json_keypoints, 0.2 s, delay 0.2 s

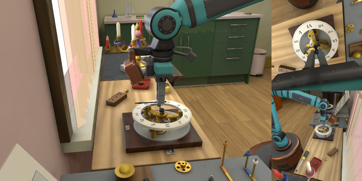R 642 268 120, 0 1 -100, -31 95 1, 14. Camera 548 897 417, 24 -89 -39, -97 -25 -3
{"arm": {"points": [641.3, 266.9, 240.0, 647.0, 251.6, 119.9, 636.4, 284.0, 120.1]}}

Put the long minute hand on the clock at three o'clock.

{"arm": {"points": [638.4, 262.7, 235.0, 642.1, 253.6, 115.0, 634.8, 272.4, 115.1]}}
